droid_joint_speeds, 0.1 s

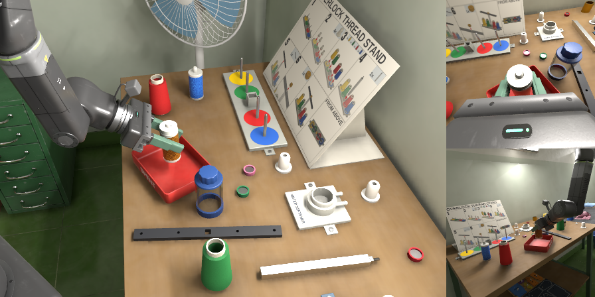R joints -10 46 122 -118 50 -13, 541 -40 97, 60 -58 -55, -70 -71 -1, 39. Torso joints 476. Base. Camera 75 -550 703, 57 46 -68, 63 -78 -1

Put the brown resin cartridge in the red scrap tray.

[0.01, 0.10, -0.02, -0.07, 0.03, 0.09, 0.75, -0.001, 0.000, 0.000, 0.00]
